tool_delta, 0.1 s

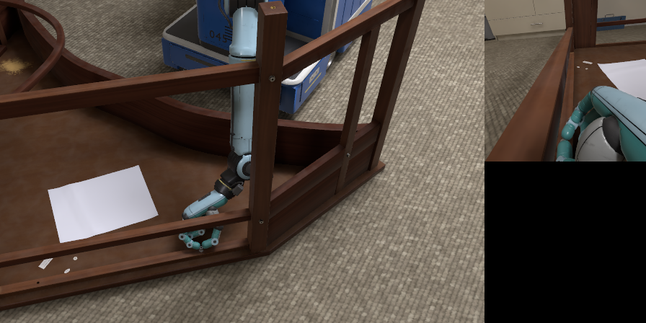R -86 1240 857, 3 78 -62, -100 0 -5, 0, tips 20 43 128, 22 65 130, 8 53 75, -11 49 67, -26 49 61. Camera 1287, 2 72 69, 100 -2 0

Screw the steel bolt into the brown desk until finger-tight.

R499500501488500516500t502512494i502490493m500500500r499502499l501499500
